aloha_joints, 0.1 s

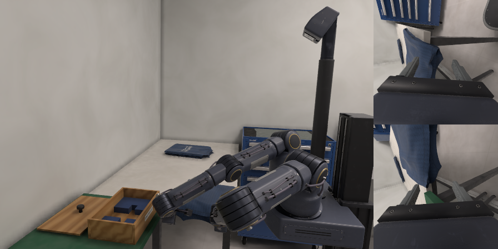R joints -35 116 -40 7 -20 108 39, 544 7 18, 0 -84 -55, 0 55 -84, 81. L joints 50 80 38 119 -33 11 0, 332 10 14, 0 -86 -52, 0 52 -86, 81. Torso joints 572. Base. Camera 290 1136 614, 18 -97 -17, -98 -18 2
[0.877, 1.398, 0.657, 2.072, -0.584, 0.189, -0.001, 0.73, -0.608, 2.018, -0.693, 0.116, -0.352, 1.878, 0.678, 0.73, 0.572, 0.000, 0.000, 0.000]

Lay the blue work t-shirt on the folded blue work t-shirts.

[0.920, 1.443, 0.673, 2.052, -0.597, 0.219, -0.035, 0.79, -0.646, 1.964, -0.682, 0.270, -0.342, 1.787, 0.707, 0.81, 0.572, 0.000, 0.000, 0.000]
